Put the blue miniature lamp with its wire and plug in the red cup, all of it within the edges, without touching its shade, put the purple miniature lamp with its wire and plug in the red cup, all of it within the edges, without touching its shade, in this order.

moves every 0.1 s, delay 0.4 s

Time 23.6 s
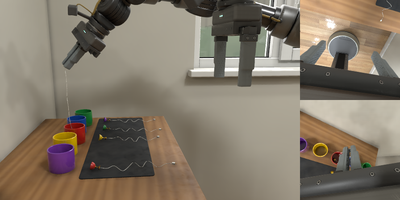C513 R437520444433574501449453572006e541468466 L537520373500600500491500600110e567437318

hold
hold
hold
hold
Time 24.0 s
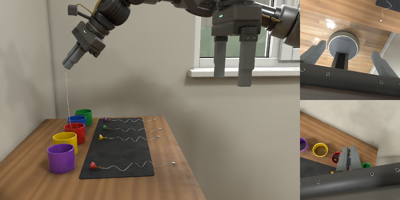C513 R437520444433574501449453572006e541468466 L537520373500600500491500600110e567437318

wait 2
R502506502500500499500
R504514505500500498500
R506523507500500497500
R506527507500500497500
R506530505500500497500
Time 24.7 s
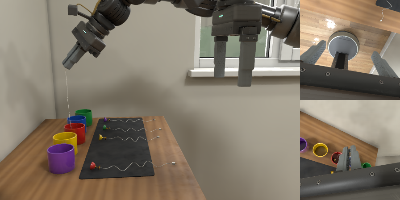C513 R437519444433574501449453572006e541468466 L537520373500600500491500600110e567437318

R505529504500500497500
R503525503500500497500
R502520502
R501511501500500499500
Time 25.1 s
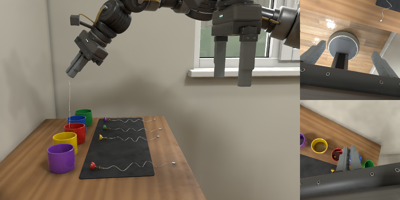C513 R439526446435576501448454572006e541471469 L537520373500600500491500600110e567437318

hold
hold
hold
hold
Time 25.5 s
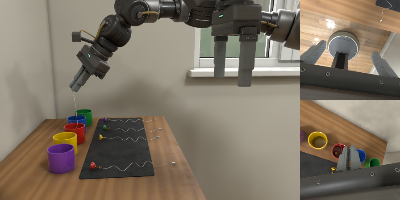C513 R440538448438579501446456572006e540476471 L537520373500600500491500600110e567437318

R500500500
hold
hold
hold
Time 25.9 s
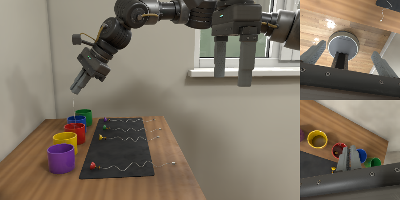C513 R440539448438579501446457572006e540477471 L537520373500600500491500600110e567437318

hold
hold
hold
hold
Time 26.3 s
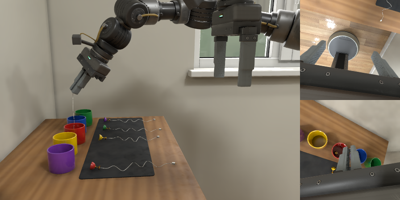C513 R440539448438579501446457572006e540477471 L537520373500600500491500600110e567437318

R501507499500500499500
R501515498500500498500
R500523498500500497500
R500527498500500496500
R499529498500500495500
R498529498500500495500
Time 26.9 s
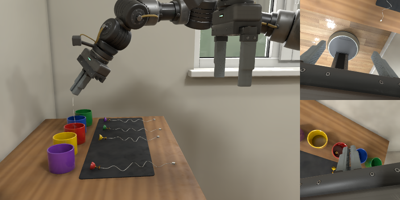C513 R441541448439579501446457572006e540477471 L537520373500600500491500600110e567437318

R497529498500499495500
R496530500500500494500
R496529501500500495500
R498528500501500496500
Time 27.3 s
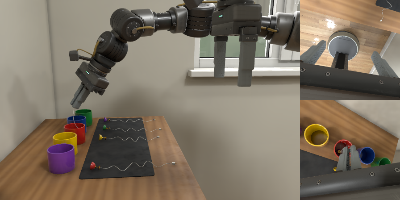C513 R440551448443582501443460572006e537483467 L537520373500600500491500600110e567437318

R499524500501500497500
R499517500500500498500
R500510500
hold
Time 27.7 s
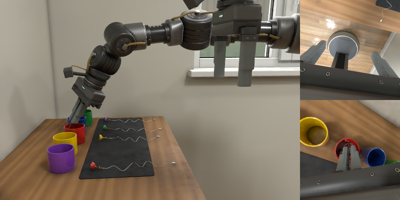C513 R439565448451587501440465572006e534492456 L537520373500600500491500600110e567437318

hold
hold
hold
hold
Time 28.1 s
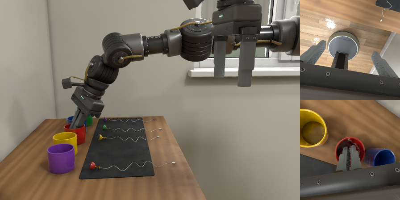C513 R439571447453588501439467572006e534500448 L537520373500600500491500600110e567437318

hold
R500499500500500500510
R500499500500500500507
hold
R500500500
R501499500
R505492500
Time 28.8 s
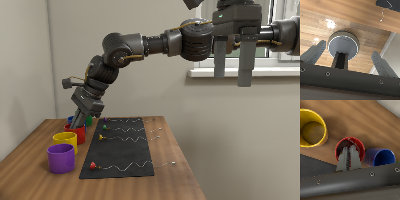C513 R439571448453588501439467572006e534500448 L537520373500600500491500600110e567437318

R511481501500500499512
R518470502500502498500
R525465505499504496500
R533464513499505495500
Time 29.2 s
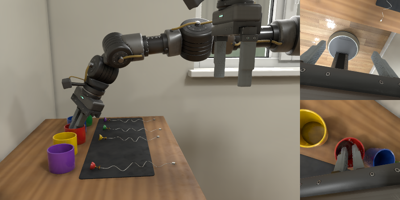C513 R439571447453588501439467572013e534500448 L537520373500600500491500600110e567437318

R539469523499505494500
R541479533499505493500
R541490540499505493500
R541498544499505493500e522490545
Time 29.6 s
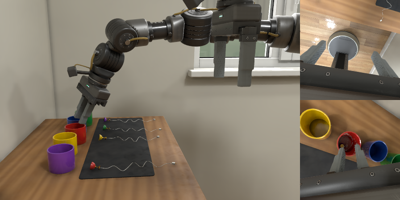C513 R445560448455589502440468574025e536488461 L537520373500600500491500600110e567437318

R540502545499506493500e523493542
R540503545499506493500
R540503546499506493500
R540503547499506493500e527495535
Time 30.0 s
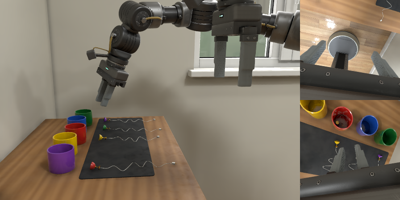C513 R459551458462592504443473577025e543478481 L537520373500600500491500600110e567437318

R539502545499505494500e528493532
R539503544499505494500e528498531
R539507543499506493500e526504528
R535519540498506492500e520510522
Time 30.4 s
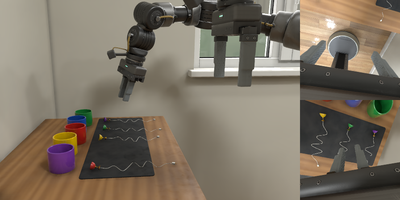C513 R478551479471596505447479583025e553477498 L537520373500600500491500600110e567437318

R530531534497505491500
R520540523497505490500
R511542512497505490500
R504535503498503492500
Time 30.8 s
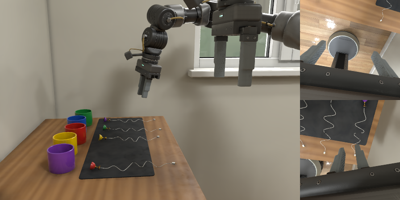C513 R494553497479598506453485587025e565476511 L537520373500600500491500600110e567437318

R502526500499502494500
R501513499
R501505500
hold
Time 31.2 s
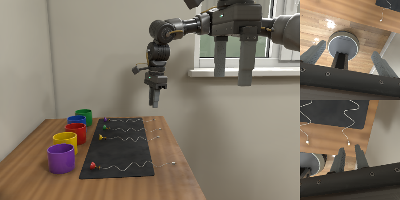C513 R503568508493600502458495591025e566483514 L537520373500600500491500600110e567437318

hold
R500503499499502499497
R500507498499504499494
R500509498499504499500
